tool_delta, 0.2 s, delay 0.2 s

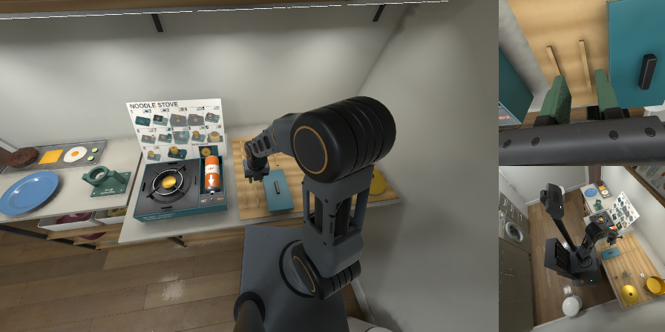R 25 611 361, -1 100 0, 99 1 15, 32. Base. Camera 715, 0 82 57, 100 0 0

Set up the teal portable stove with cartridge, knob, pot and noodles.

R470587519499500500500 B500500500
